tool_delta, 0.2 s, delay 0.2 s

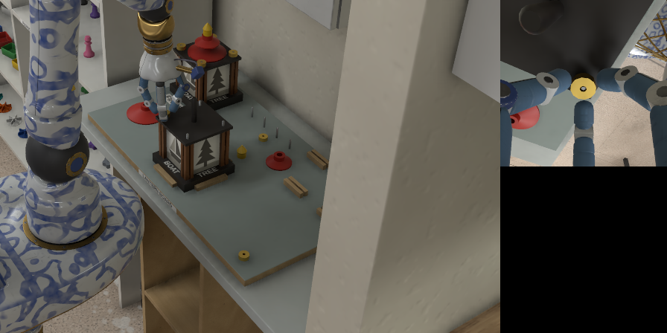R -131 1011 1472, 6 100 -1, -84 5 -54, 25, tips 0 -20 146, 18 11 147, -18 11 147. Base. Camera 1173, 3 62 79, 100 -5 0

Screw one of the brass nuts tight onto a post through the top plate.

R501499503499499462499t500500500i500500500m500500500 B500500500
